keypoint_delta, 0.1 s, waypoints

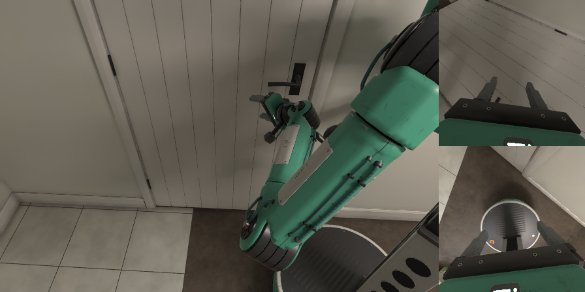R 396 975 729, 0 100 0, 75 0 66, 110. L 122 664 775, -49 45 74, -50 -84 19, 65. Camera 1721, -1 74 67, 100 1 0

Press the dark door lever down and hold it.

R529526502 L547533541537457528492466527
